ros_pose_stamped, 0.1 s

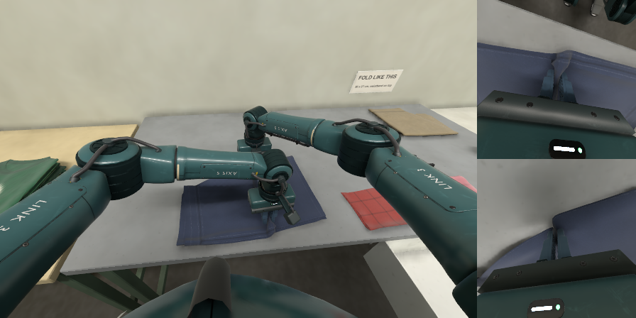R 598 -114 856, 1 -1 -100, 4 -100 1, 6. L 383 -124 857, -1 -3 -100, -6 100 -3, 12. Base. Head -6 42. Camera 110 -9 1344, 74 -8 -67, -10 -99 0
right_pose: {position: {x: 0.5982, y: -0.1138, z: 0.8557}, orientation: {x: 1.000, y: 0.021, z: 0.003, w: 0.004}}
right_gripper: {position: 0.0064}
left_pose: {position: {x: 0.3831, y: -0.1243, z: 0.8566}, orientation: {x: 0.028, y: -0.999, z: 0.016, w: 0.008}}
left_gripper: {position: 0.0124}
base: {forward: 0.0000, left: 0.0000, turn_left: 0.000}
head: {pan: -0.105, tilt: 0.734}

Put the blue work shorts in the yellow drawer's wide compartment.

right_pose: {position: {x: 0.5972, y: -0.1147, z: 0.8542}, orientation: {x: 1.000, y: 0.022, z: 0.000, w: 0.003}}
right_gripper: {position: 0.0055}
left_pose: {position: {x: 0.3833, y: -0.1224, z: 0.8571}, orientation: {x: 0.028, y: -0.999, z: 0.012, w: 0.010}}
left_gripper: {position: 0.0062}
base: {forward: 0.0000, left: -0.0001, turn_left: 0.000}
